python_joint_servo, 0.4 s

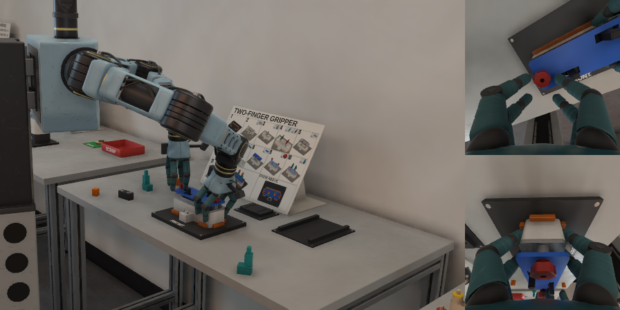R joints 70 59 -98 104 -88 59 23, 407 -190 869, -10 33 -94, -95 -30 0, 52, tips 18 -33 131, 19 35 131, -19 35 131, -19 -33 131. L joints 78 6 -101 98 -103 80 -5, 349 -61 918, -1 0 -100, -16 -99 0, 34, tips 19 25 131, 19 -25 131, -19 -25 131, -19 25 131. Torso joints 768. Base. Camera -195 -1597 1422, 41 88 -25, 91 -42 4
right.servo_j([1.219, 1.022, -1.717, 1.813, -1.532, 1.024, 0.405])
right.gripper.move(0.052)
right.move_thumb(0.018, -0.033, 0.131)
right.move_index(0.019, 0.035, 0.131)
right.move_middle(-0.019, 0.035, 0.131)
right.move_ring(-0.019, -0.033, 0.131)
left.servo_j([1.365, 0.113, -1.754, 1.707, -1.802, 1.398, -0.095])
left.gripper.move(0.034)
left.move_thumb(0.019, 0.025, 0.131)
left.move_index(0.019, -0.025, 0.131)
left.move_middle(-0.019, -0.025, 0.131)
left.move_ring(-0.019, 0.025, 0.131)
torso.move(0.768)
base.move(0.000, 0.000, 0.000)

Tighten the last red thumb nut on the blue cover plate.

right.servo_j([1.219, 1.023, -1.717, 1.814, -1.532, 1.024, 0.402])
right.gripper.move(0.037)
right.move_thumb(0.018, -0.014, 0.127)
right.move_index(0.021, 0.004, 0.122)
right.move_middle(-0.017, 0.004, 0.122)
right.move_ring(-0.017, -0.003, 0.122)
left.servo_j([1.328, 0.083, -1.721, 1.671, -1.831, 1.429, 0.436])
left.move_thumb(0.018, 0.025, 0.131)
left.move_middle(-0.019, -0.024, 0.130)
